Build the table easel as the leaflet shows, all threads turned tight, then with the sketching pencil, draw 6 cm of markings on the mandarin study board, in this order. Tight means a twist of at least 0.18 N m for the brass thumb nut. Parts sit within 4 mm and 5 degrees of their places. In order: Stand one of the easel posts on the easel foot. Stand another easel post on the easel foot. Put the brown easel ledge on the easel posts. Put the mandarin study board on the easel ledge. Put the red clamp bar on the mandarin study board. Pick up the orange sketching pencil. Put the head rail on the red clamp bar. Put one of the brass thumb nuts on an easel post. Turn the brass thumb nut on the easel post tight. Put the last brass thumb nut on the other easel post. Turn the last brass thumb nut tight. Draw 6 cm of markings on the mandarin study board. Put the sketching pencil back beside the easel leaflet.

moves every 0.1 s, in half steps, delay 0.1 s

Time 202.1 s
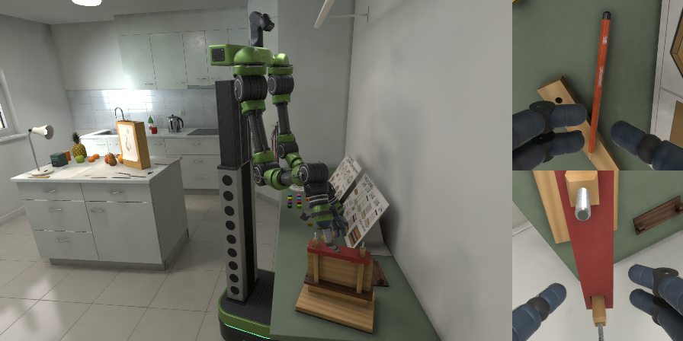C518 R562628449547588505537475589052t500465645i512534646m488534646e506598537 L592691568495598482595499470018t500518630i512483631m488483631e541603655

hold
hold
hold
hold
hold
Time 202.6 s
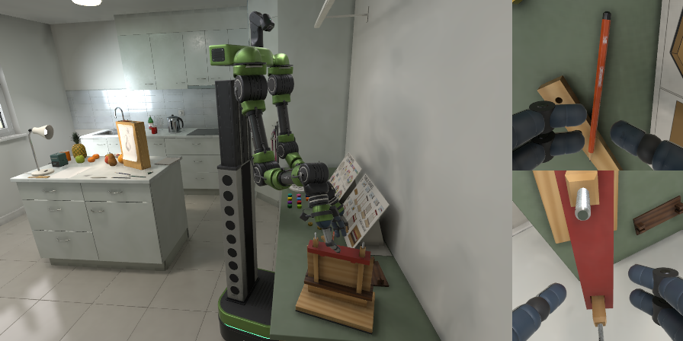C518 R562628449547588505537475589052t500465645i512534646m488534646e506598537 L592691568495598482595499470018t500518630i512483631m488483631e541603655

hold
hold
hold
hold
hold
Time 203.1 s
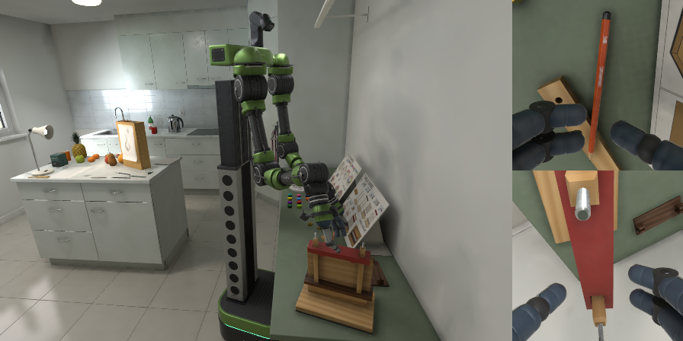C518 R562628449547588505537475589052t500465645i512534646m488534646e506598537 L592691568495598482595499470018t500518630i512483631m488483631e541603655

hold
hold
hold
hold
hold
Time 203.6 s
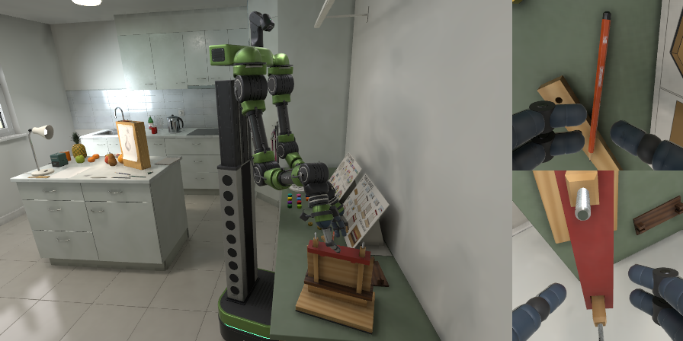C518 R562628449547588505537475589052t500465645i512534646m488534646e506598537 L592691568495598482595499470018t500518630i512483631m488483631e541603655

hold
hold
hold
hold
hold
